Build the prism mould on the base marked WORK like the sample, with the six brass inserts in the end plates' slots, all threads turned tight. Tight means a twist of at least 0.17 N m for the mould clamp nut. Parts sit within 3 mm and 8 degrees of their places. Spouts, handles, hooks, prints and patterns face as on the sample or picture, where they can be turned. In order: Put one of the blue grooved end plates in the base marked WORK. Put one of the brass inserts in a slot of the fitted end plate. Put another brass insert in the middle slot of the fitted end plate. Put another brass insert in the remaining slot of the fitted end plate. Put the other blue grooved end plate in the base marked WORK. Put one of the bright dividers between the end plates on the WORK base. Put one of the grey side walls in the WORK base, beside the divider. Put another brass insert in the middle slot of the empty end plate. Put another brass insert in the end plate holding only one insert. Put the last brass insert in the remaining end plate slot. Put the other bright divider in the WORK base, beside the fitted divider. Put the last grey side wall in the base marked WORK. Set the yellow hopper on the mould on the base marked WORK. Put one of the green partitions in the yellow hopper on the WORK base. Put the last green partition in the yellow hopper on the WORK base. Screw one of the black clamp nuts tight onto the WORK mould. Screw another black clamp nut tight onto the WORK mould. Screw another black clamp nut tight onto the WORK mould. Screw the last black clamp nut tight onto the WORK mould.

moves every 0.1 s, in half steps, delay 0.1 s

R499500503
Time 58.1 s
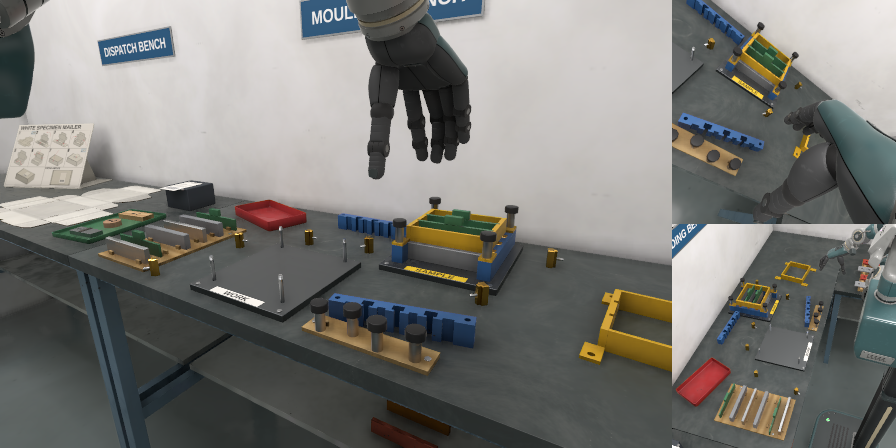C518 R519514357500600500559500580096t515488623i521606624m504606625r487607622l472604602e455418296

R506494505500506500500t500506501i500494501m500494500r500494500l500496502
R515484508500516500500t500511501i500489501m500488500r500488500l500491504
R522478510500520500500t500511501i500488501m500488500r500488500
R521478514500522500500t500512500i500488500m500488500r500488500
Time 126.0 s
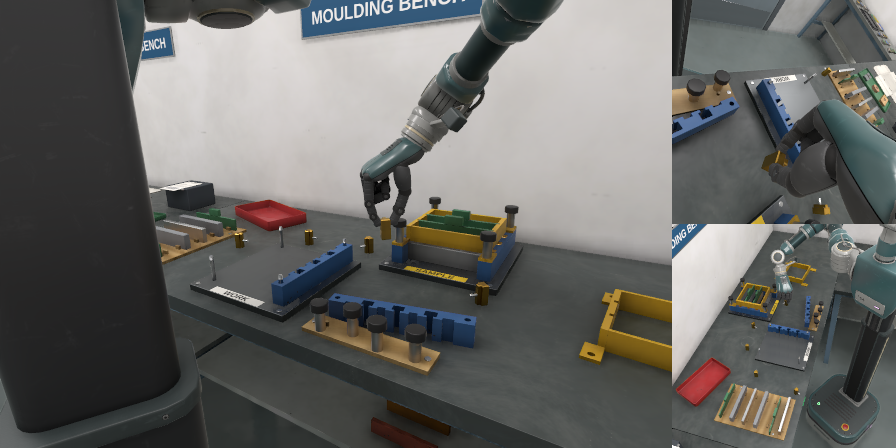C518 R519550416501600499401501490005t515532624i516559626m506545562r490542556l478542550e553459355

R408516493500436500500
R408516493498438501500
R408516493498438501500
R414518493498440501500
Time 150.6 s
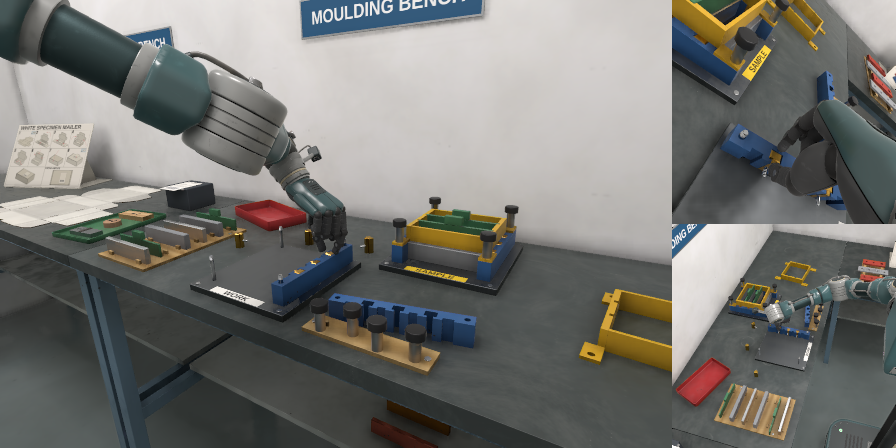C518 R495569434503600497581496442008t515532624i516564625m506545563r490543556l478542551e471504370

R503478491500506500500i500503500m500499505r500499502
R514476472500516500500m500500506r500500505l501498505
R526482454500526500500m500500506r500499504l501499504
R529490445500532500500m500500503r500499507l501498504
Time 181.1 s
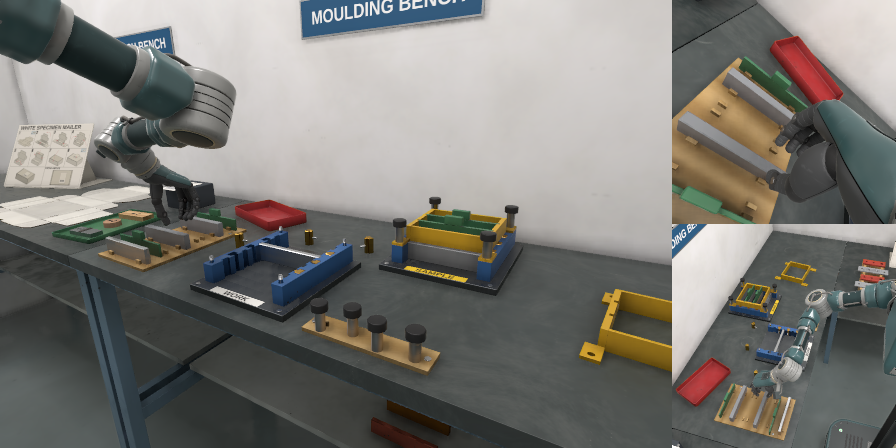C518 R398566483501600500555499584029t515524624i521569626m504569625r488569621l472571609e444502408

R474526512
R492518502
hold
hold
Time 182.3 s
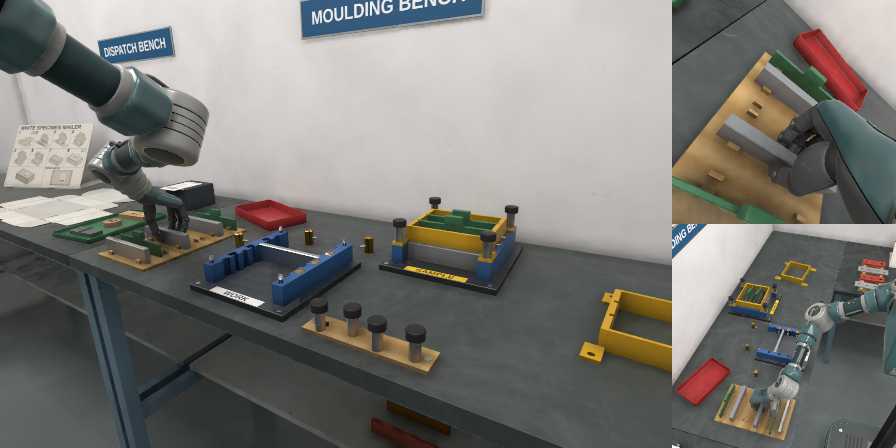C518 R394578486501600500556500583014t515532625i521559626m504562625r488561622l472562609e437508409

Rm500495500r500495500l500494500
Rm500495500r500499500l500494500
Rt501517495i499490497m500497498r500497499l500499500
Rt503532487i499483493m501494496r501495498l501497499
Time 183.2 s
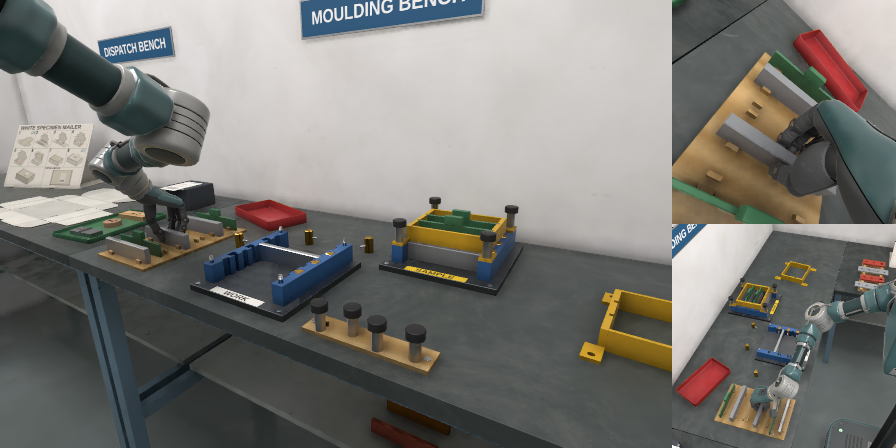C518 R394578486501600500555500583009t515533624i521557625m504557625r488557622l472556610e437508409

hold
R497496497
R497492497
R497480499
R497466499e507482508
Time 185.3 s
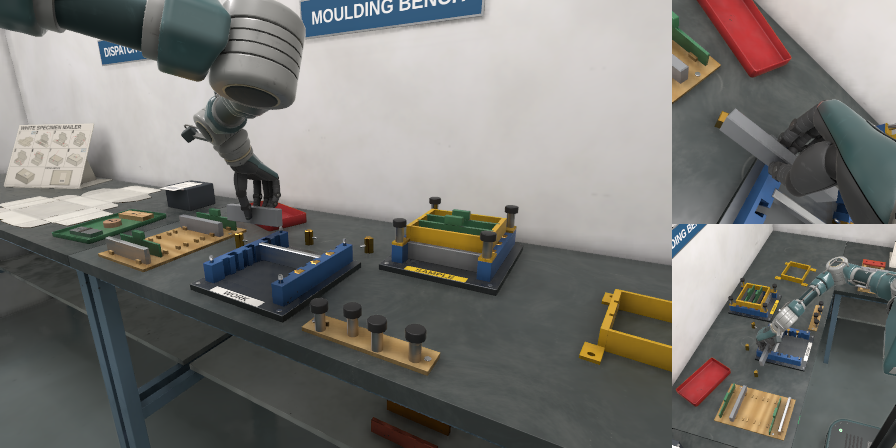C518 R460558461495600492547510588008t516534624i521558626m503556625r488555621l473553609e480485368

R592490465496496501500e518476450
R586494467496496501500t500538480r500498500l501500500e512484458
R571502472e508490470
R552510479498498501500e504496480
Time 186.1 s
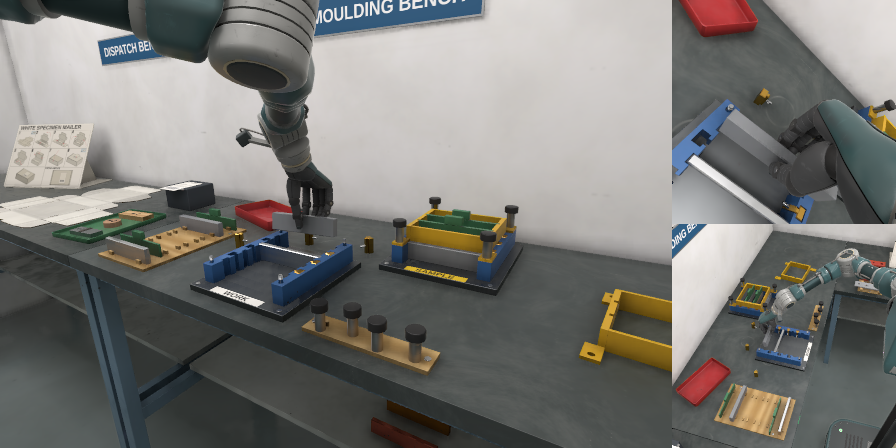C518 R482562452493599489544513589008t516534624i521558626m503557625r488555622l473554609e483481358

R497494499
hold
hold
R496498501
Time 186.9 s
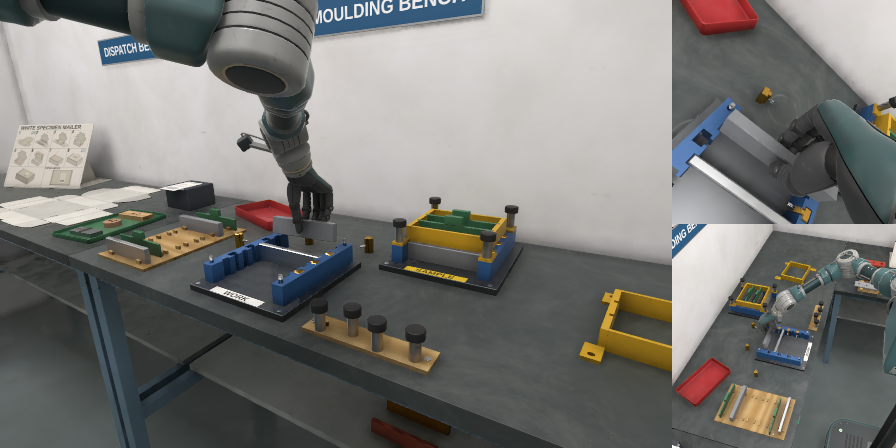C518 R482565452491599490545513588008t516534624i520558626m503557625r487555621l473554609e483483357

R496506501501502502500
R496506499
R496506499
R498502501
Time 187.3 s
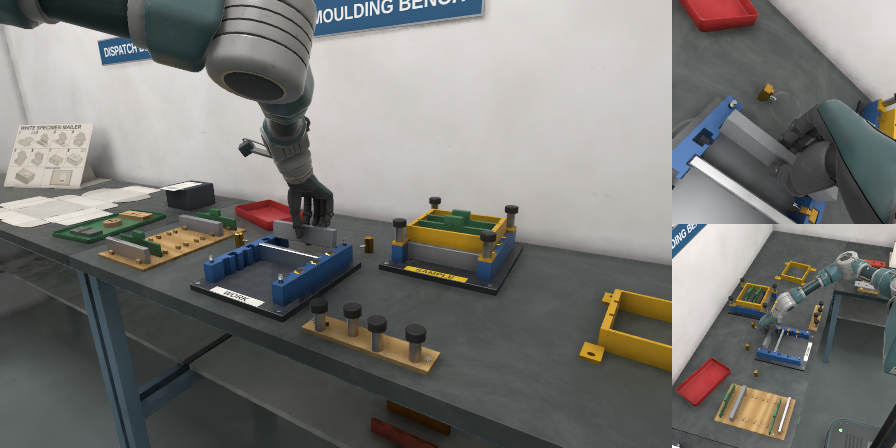C518 R482567452490599490546513588008t515534624i520558626m503557625r487555621l473554609e482484358

R499498503
R499498504
R501498504502500499500
R499498503505500496500
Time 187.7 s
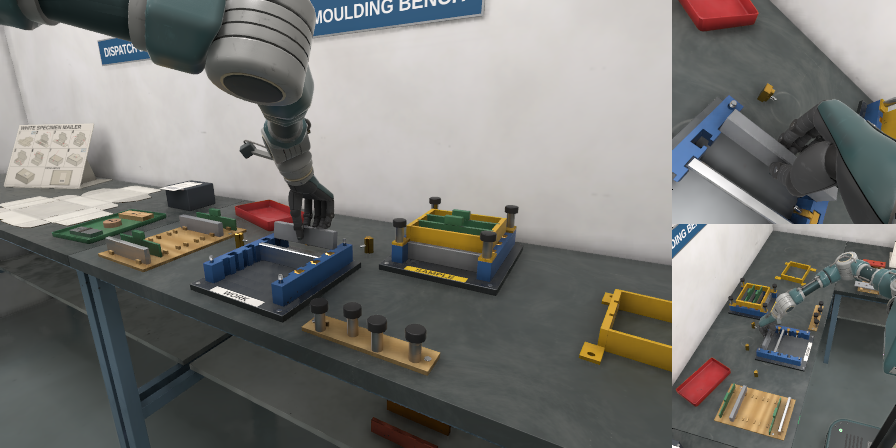C518 R482568453490599491545513588008t515533624i520557626m503556625r487555621l473554609e482485359

R497498499507500496500t499537481i499473486l499499500
R497498499505500496500
hold
hold
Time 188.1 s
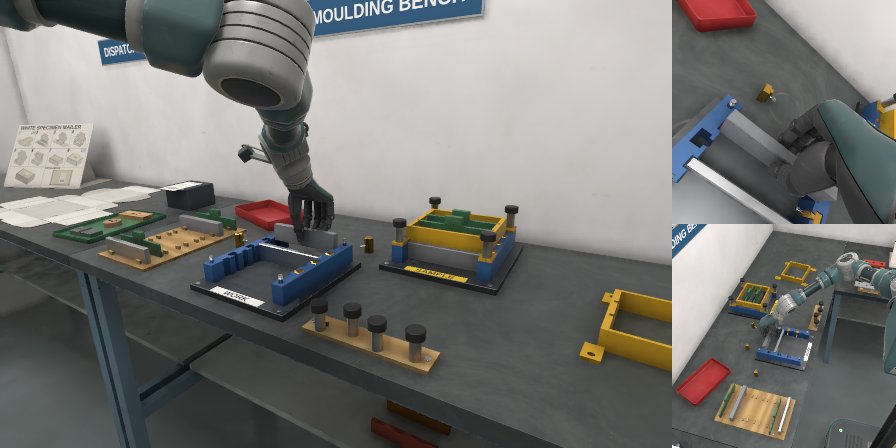C518 R482569452492599494546509588008t515533624i521557626m503556625r487555621l472554609e482486357

Rm501491496r501497499l501498500
R498494501502500499500
R496502499509500495500
R494510495515500493500
R494518495515500493500
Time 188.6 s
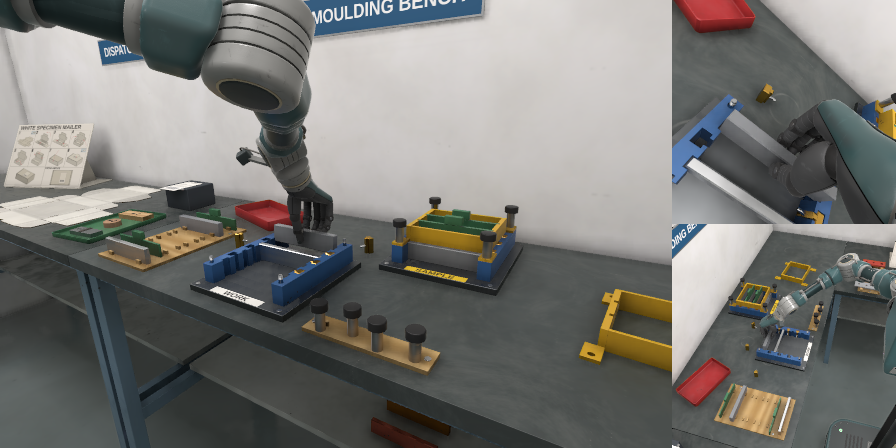C518 R482570452494600498546505588008t515533624i521557626m504556625r488555621l473553609e482486357

R494522495510500493500
R495520497506498494500
R495514497505498496500
R497508497
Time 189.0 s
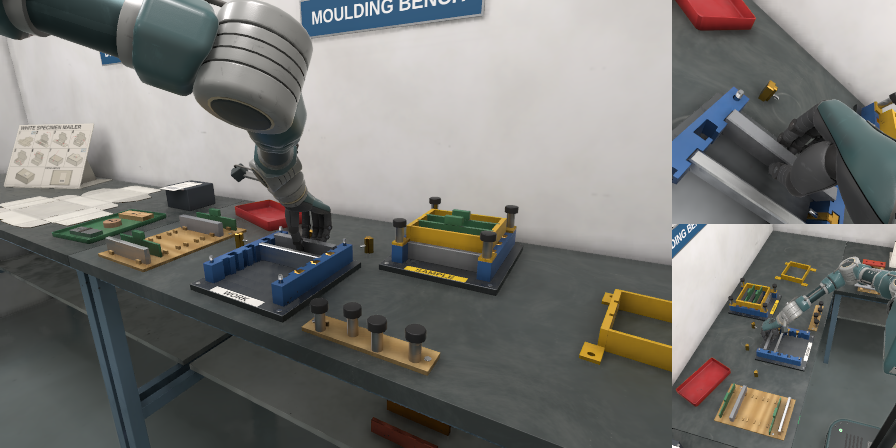C518 R482575452498600504546497589008t516533624i521557626m504556625r488555621l473553610e481491354

R497502499
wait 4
R496496499
hold
hold
R496502499t498520493i499486494m501496498r500498499l501499500
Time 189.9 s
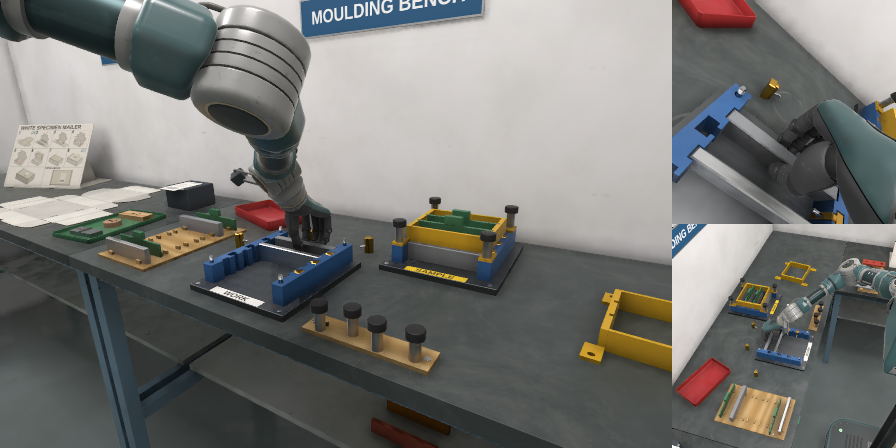C518 R482576452499600505546496589008t515533624i521557626m504556625r488555621l473553610e480492354

Rt500499500i500499500m500499500r500499500l500499500
Ri500501500m500501500r500501500l500501500
Rt500499500i500502500m500502500r500502500l500502500
Rt499499500i500502500m500503500r500503500l500503500
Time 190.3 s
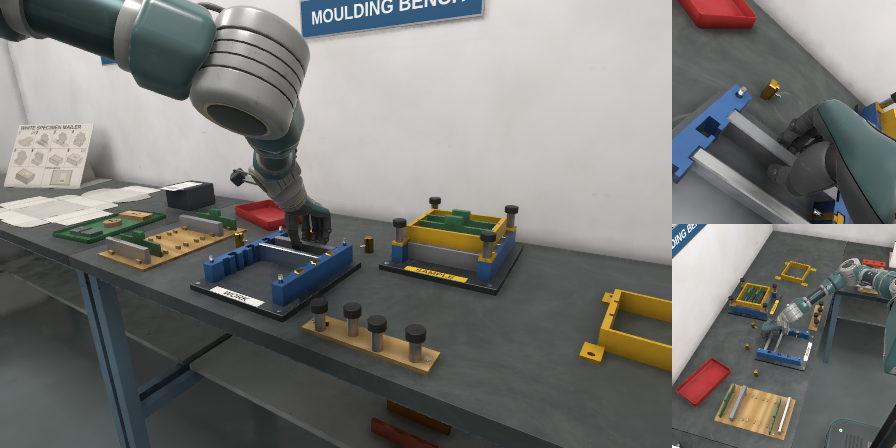C518 R482576452499600505546496589012t516531624i521559626m504557625r488555622l473554610e480492354

R497498499t499498500i500502500m500503500r500504500l500504500
R497486499t499493499i500509499m500508500r500510500l500511500
R497470499t499496500i500507499r500509500l500512500e508480498
R498454501e511470495
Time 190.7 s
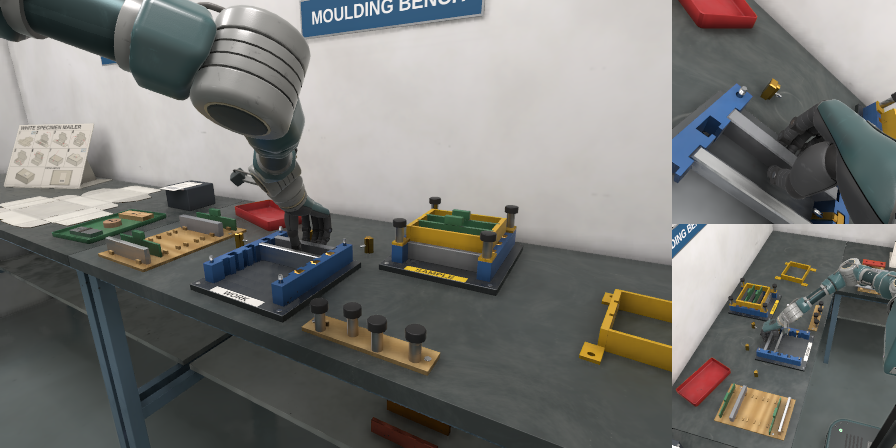C518 R482576452499600505546496589019t515528624i521562626m504561625r488561621l473559610e480492354

R497448505t500501500i500501500l499505499
R496458522500496500500t500501500r500501500
R497474539500494500500
R499486542500494500500l500501500
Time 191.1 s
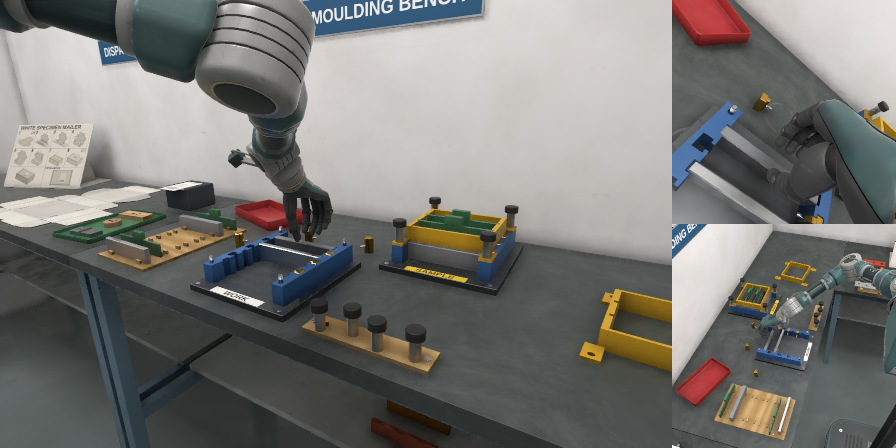C518 R481567454499600505545496589025t515526624i521567625m504566625r488567622l473569609e482487354

R498494532500494500500
R497496516
hold
hold
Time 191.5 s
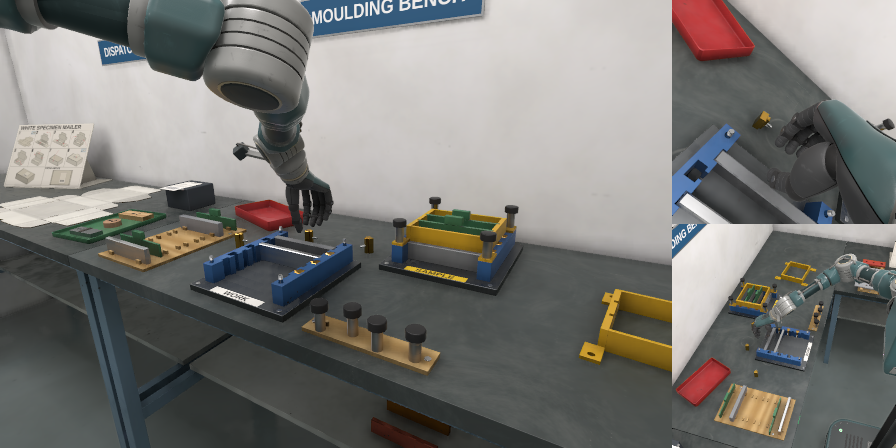C518 R482565461498600505541496591025t515526624i521567625m504566625r488567622l473570609e481487359

hold
hold
Rt500496501i499505502m500497498r500499500
Rt500485502i498518502m501484486r501488493l501494499
Rt500472501i496530500m502477467r501477476l504481489
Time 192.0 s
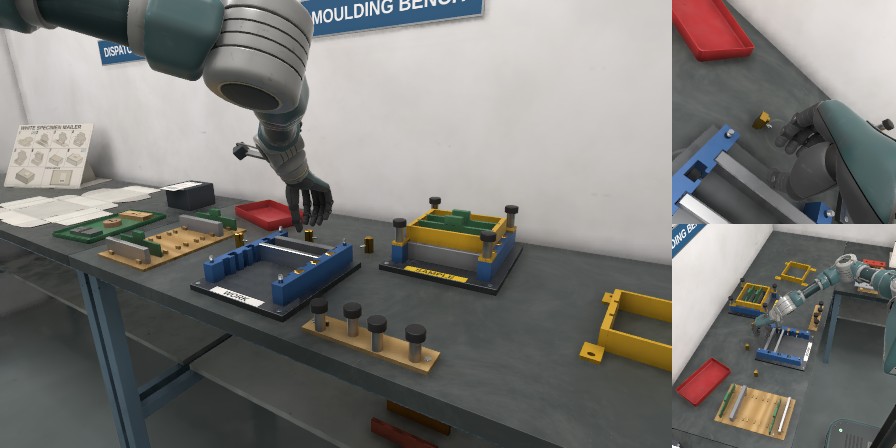C518 R482565461498600505541496591026t515526624i521568626m504566625r488567622l473570609e481487359

Rt500468498i495531497m502483461r502474457l507469468
Rt500476497i496521496m501494467r500486455l506476459
Rm501500482l502490468
Rm500500492r501500491l501499483
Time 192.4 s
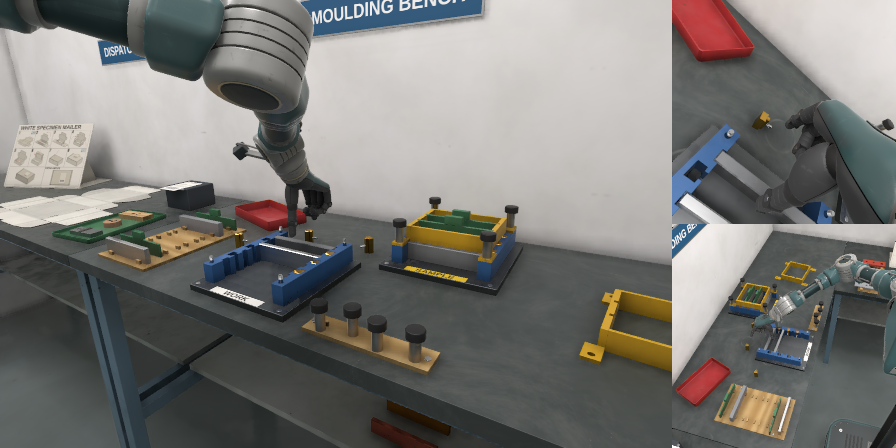C518 R482565461498600505541496591066t515493624i516603625m506543583r489539579l479539579e481487359

Rm500500497r501500498l500501492
Rt500502501i499497501r500501498l500501495
R497494503t500507501i499492501
R496490508499500498500t500511501i500488501
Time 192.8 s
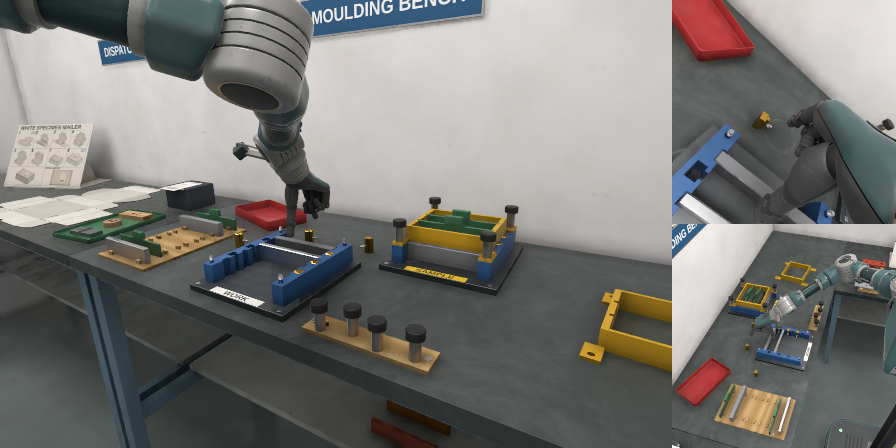C518 R482565461498600505541496591070t515489623i515604624m506544575r490540568l479538561e481487359

R497490516t500513501i500488500
R498492520497500499500i500489500
R500494525i500488500
R496496528497500499500t500503498i500488500
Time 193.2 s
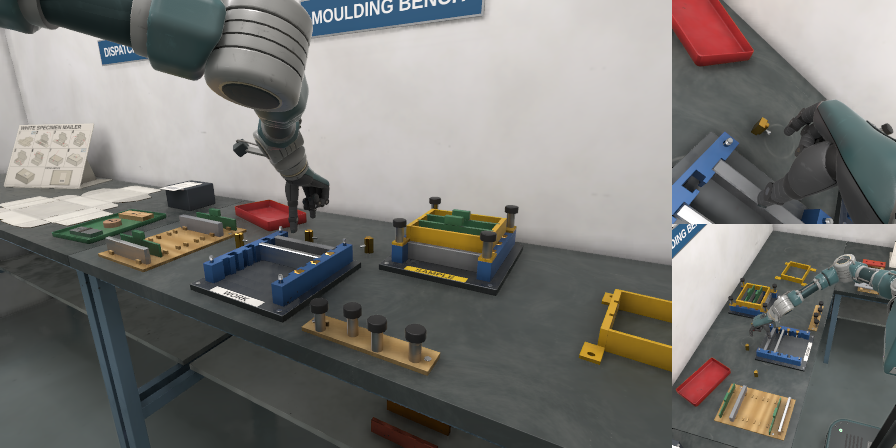C518 R482563464499600504541496591048t515503626i515589625m506544575r490540566l479539560e481486362

R496498533t500507499i500489500
R497500537497500499500t500510500i500490500
R499504536497500499500t500511500i500495500
R497508537497500499500t500511500i500496500
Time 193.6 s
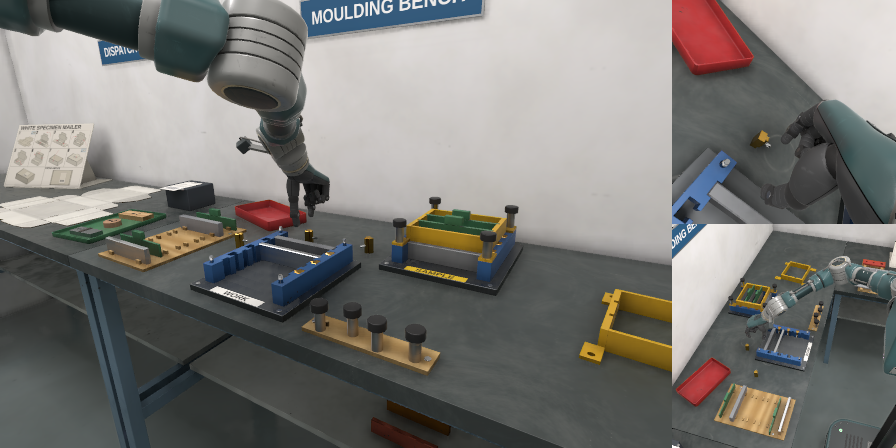C518 R482563472499600502541498591032t515511625i515573626m506544575r490540566l479539560e478487371

R498512532497500499500t500510500
R497514530t501502500i501493499m500500499r500500499
R497518524499500498500t501515497i502481495m500500497r500500497l500501498e484506536
R497520518t500502500i499500500m500499500r501500500l501500500
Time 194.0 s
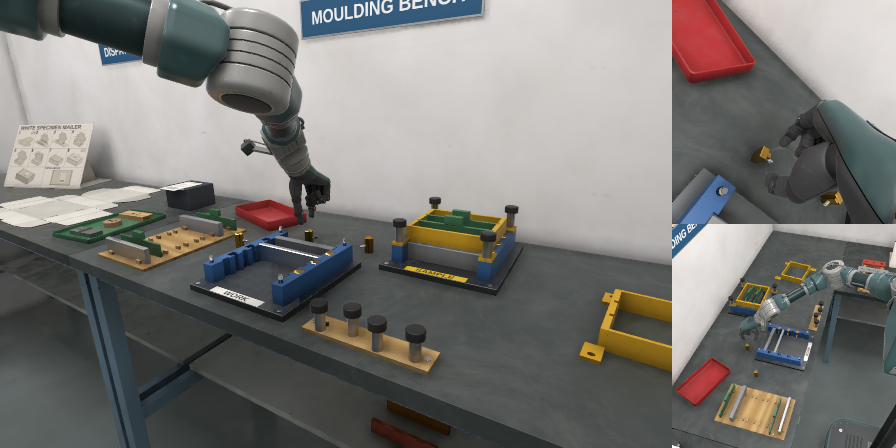C518 R482566478500600501541500591021t515521625i515570625m506544574r490540566l479539560e476488377

R498518513499500498500i499506501m500500501r500500501l500500501
R496518508
R497514503
R498512501
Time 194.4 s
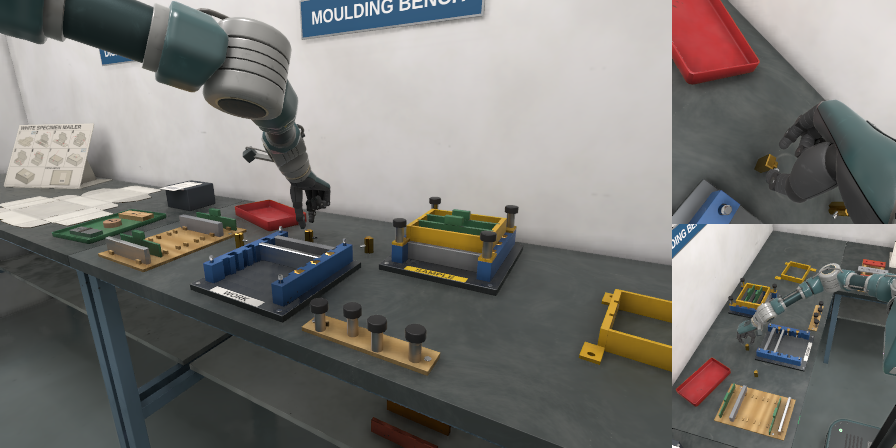C518 R482570481501600500541500591017t515524624i515569625m506543574r490540566l479539560e473490382

hold
hold
hold
hold
R497504497498498501500t500504500i500498500
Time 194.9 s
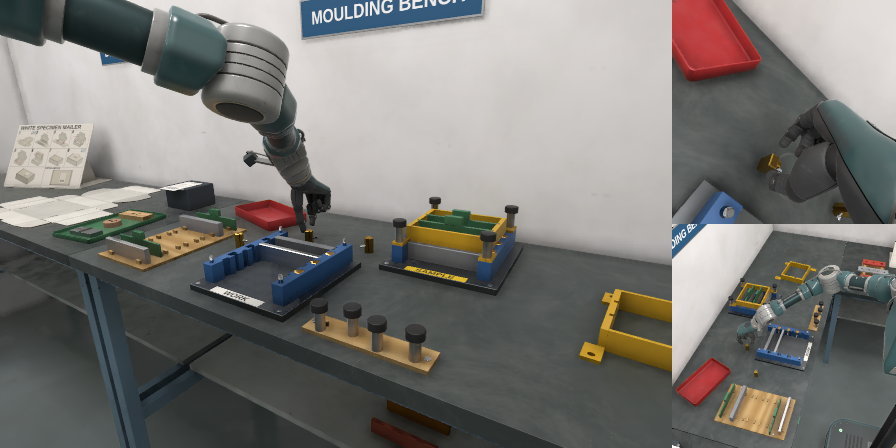C518 R482572481501600500541500591018t515523625i515570625m506544574r490540566l478539560e473491382

R497512497498496501500t500506500i500496500
R496518499t500506500i500496500
R497520499t500505500i500496500
R497512499t500505500i500496500
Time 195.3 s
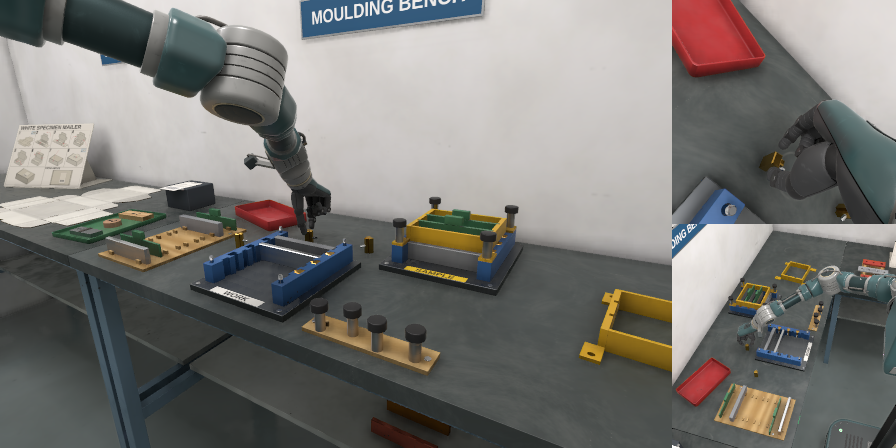C518 R482574481500600499539501592012t515528625i515567625m506544574r490540566l478539560e472492383

R497504499500500500500t500504500i500496500
R496498499t500505500i500495500
Rt500505500i500495500
Rt500502499i500498499
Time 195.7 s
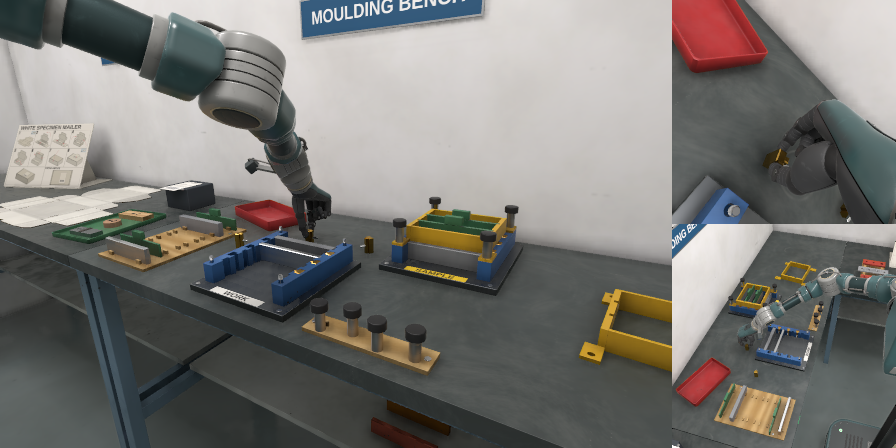C518 R482576481500600499539501592005t515533625i515563626m506544574r490540566l478539560e471493383

Rt501506498i501494498m500500499r500500498l501500499
Rt501510496i502490496m500500497r500500497l501500497
R497496499t501512496i502489497
R495482497m500500497r500500497l501500497
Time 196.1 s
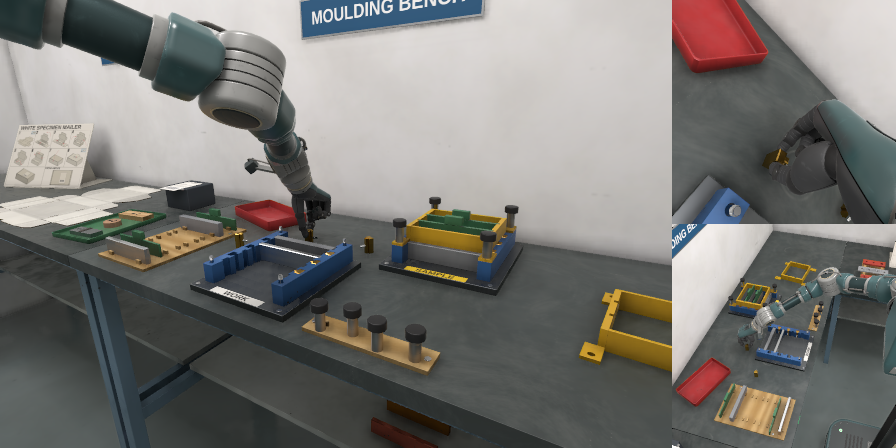C518 R482576481500600499539501592004t515534624i516562625m506544573r490540565l479539559e471493383

R492464494m500500497r500500497l501500497
R484444482500502500500m500500497
R473430467500504500500m500500497r500500497l500500498e530464463
R460420454500508500500m500500497l500500498
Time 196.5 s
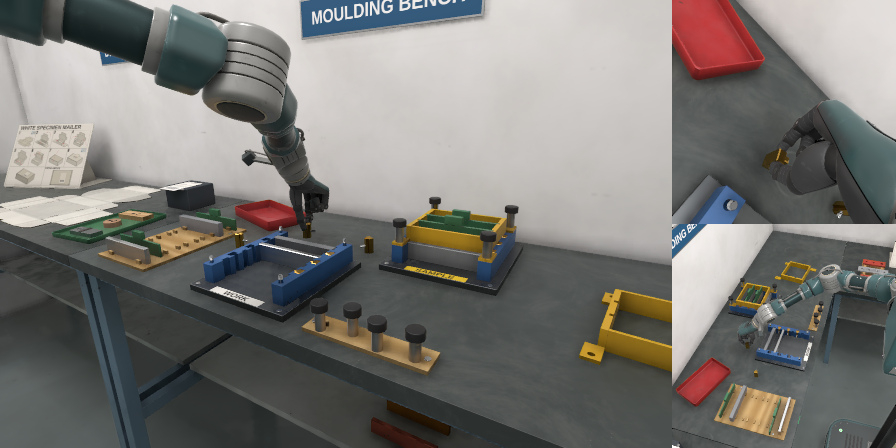C518 R481570480500600499540501592003t515535624i516562625m506544569r490540561l479539555e474490380

R452424446500508500500
R445446440500510500500m500500497r500501497l500501498
R440470435498510501500
R436494428498510501500i501489496m500500497e510502459
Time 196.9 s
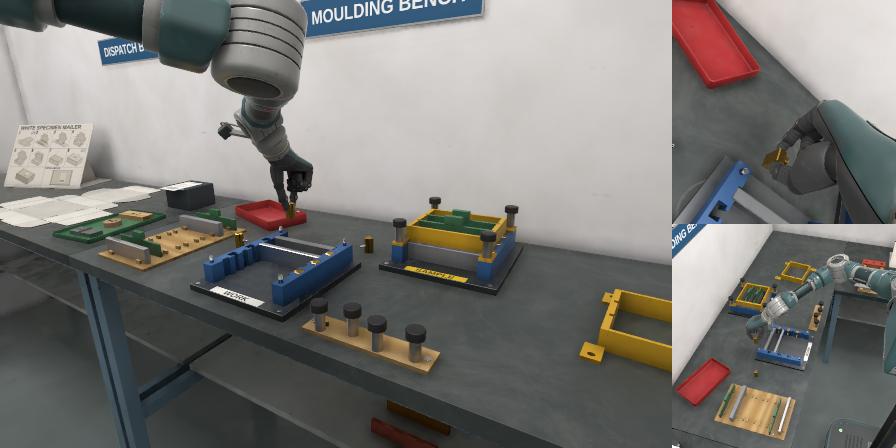C518 R472555469501600500546500589003t515535624i516562625m506544566r490540559l479540553e480484369

R432510423498512501500e507508462
R435522426500512500500m500501498r500501499l500501499e501518468
R443526438500510500500e498522473
R462528459498506501500
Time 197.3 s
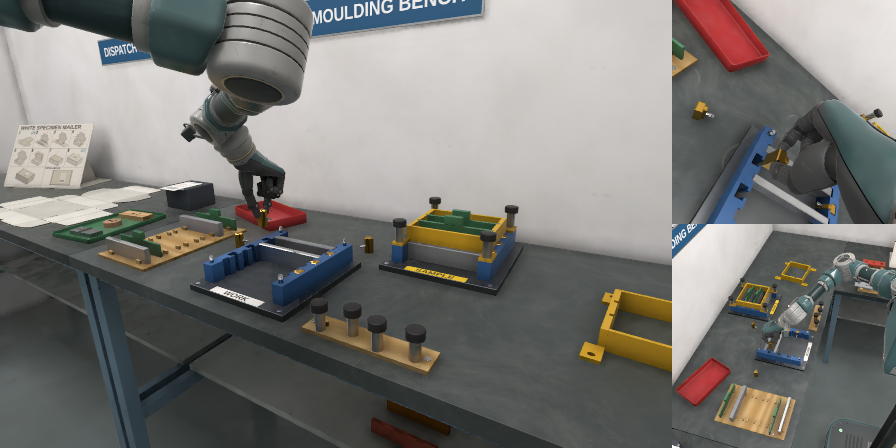C518 R458556454501600500553500585003t515535624i515561625m507544563r490541557l478541552e481486361

R479528479r499502499l500501500
R489518493
R495506497500500500500
hold
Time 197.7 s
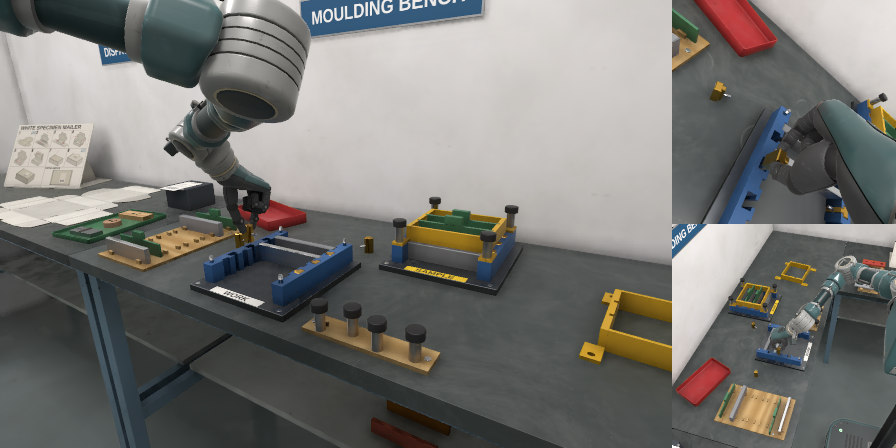C518 R453561448500600499555500583004t515535624i515561625m507545563r490543556l478542551e481489359

hold
R497500499499502498500
R497502499501502496500
R497504499501502496500
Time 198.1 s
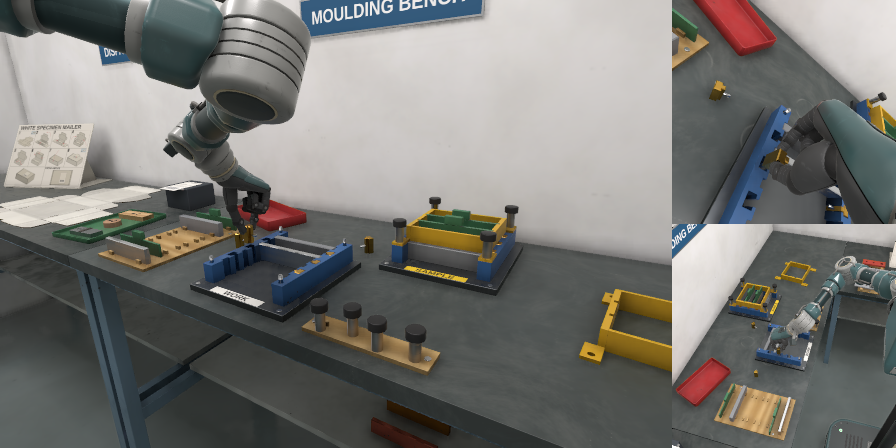C518 R453561448501600500556500583004t515535624i515561625m507545563r490543556l478542551e481489359

R497506499501502496500
R497508499
R497512499
R497516499
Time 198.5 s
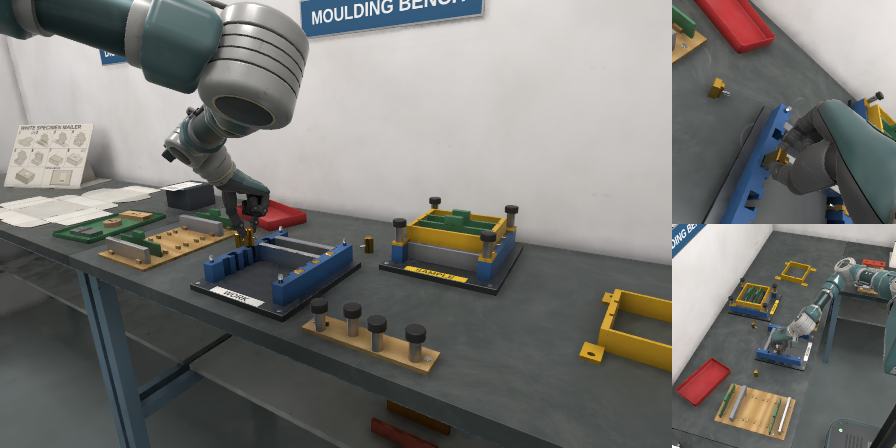C518 R453563448503600500557498582004t515535624i515561625m507545563r490543556l478542551e480491360

R497520499
R497524499
R498524501
R498514501
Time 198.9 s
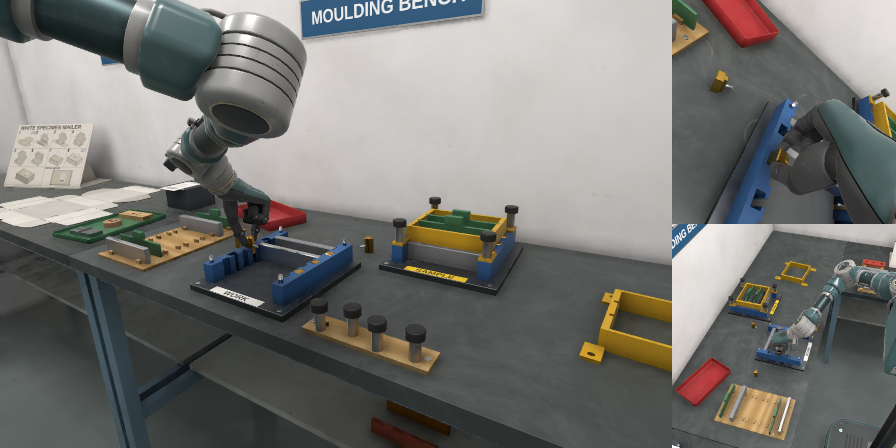C518 R453568448503600500557498582004t515535624i515561625m507545563r490543556l478542551e479493360

hold
hold
Rt501508498i501492498
R497500499t500503499i500497499
Rt500499500i500501500
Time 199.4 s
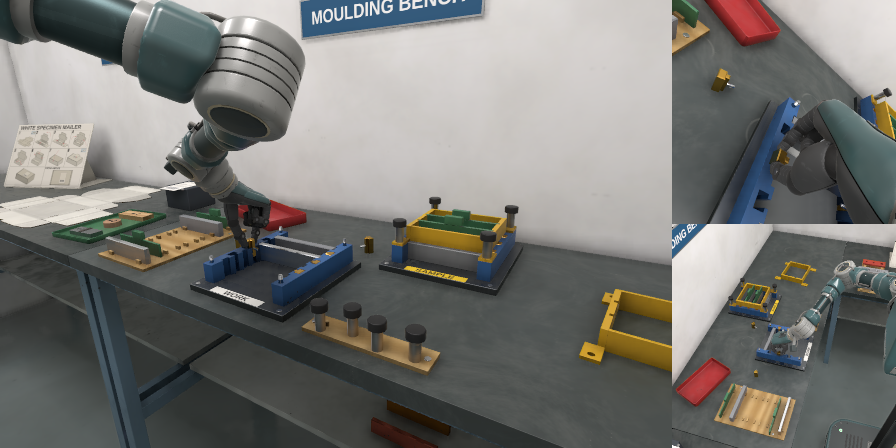C518 R453569448503600500557498582004t515535624i515562625m507545563r490543556l478542551e479494360

Rt500498500i500501500
R497498499t500498500i500501500
R497494499t500497500i500502500
R495482506500498500500t500492500i500505499m500500502r500499501l500499501
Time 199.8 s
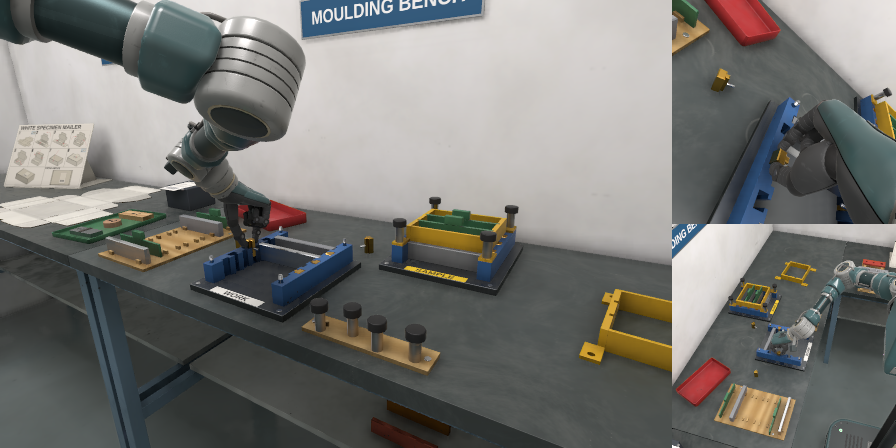C518 R453569448503600500557498582006t515533624i515564625m507545563r490543556l478542551e479494360

R490472516500494500500t500491500i500506500r500499502l500500503e504484513
R478472545500486500500m500498507r500498506l500499504e499484536
R466480571500476500500m500498508r500499504l501498506e491490557
R458492593501470502500m500499508r500499507l501499503e481496573
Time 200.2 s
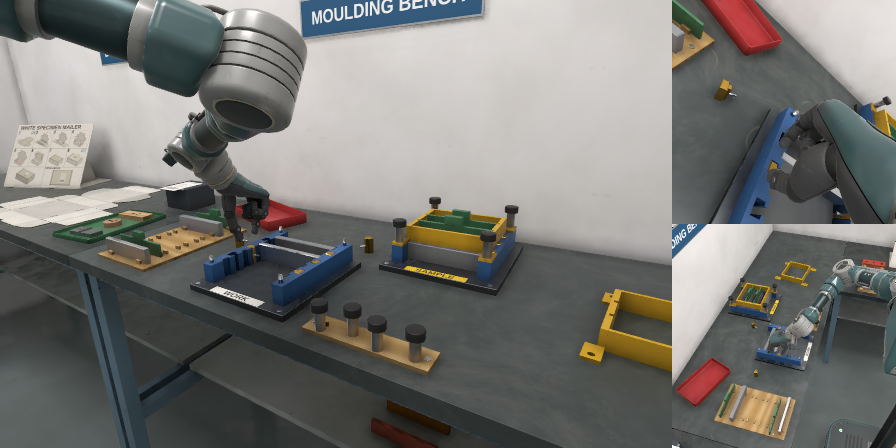C518 R451564454503600500551498586017t514524624i515570625m507544567r490541560l478541554e478491367

R454506600499466503500m500500502l501500502
R455518598499468503500m500500502r500499503l500500502
R461526583501472502500m500501502r500500502
R473530555501480502500m500500502
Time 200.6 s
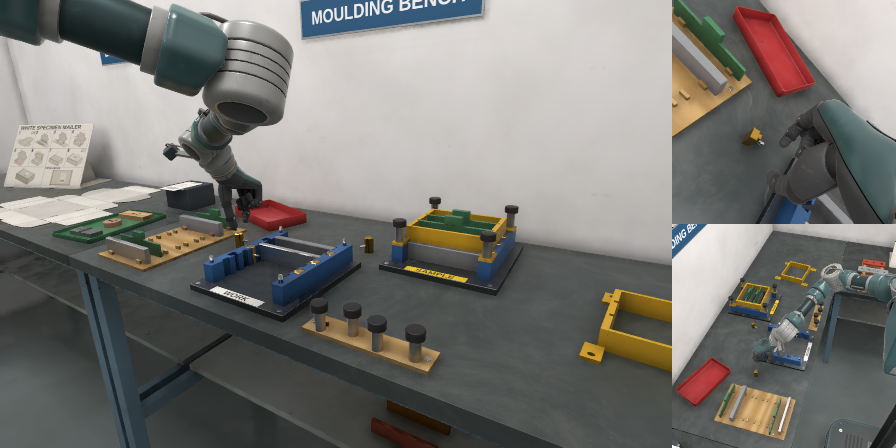C518 R443566473501600499532500595018t514523624i515570625m507543572r490540565l478540558e473491380

R485530526l501499501
R494520506
R496508501502500499500
hold
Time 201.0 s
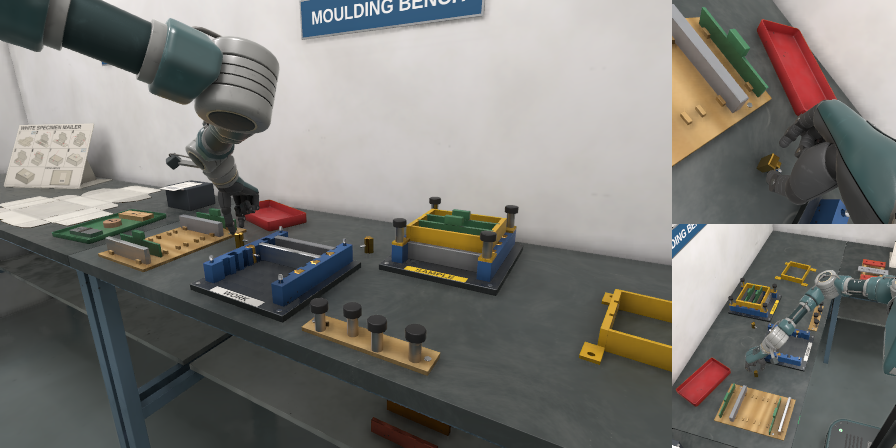C518 R439572480500600499523501597018t514523624i515570625m507543574r490540566l479539559e469494387

hold
R499506498501504502500t501502500i500498500
R499512496501510502500t501504500i500495500
R497520497e493508504
